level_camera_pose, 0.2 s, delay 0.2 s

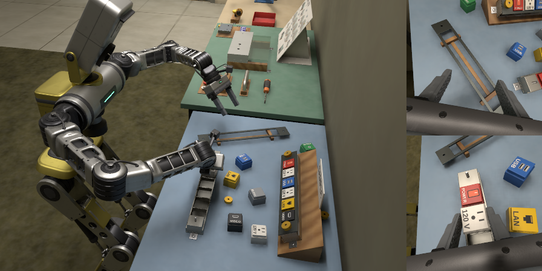R 34 871 1029, 12 76 64, 98 0 -18, 44. L 116 801 1302, 52 76 -37, -58 0 -82, 79. Base. Camera 1747, 1 58 81, 100 -1 0
R508718507512576564598500482044 L529700576552576463442500418079 B500500500

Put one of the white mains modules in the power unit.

R508720507512576564598500482030
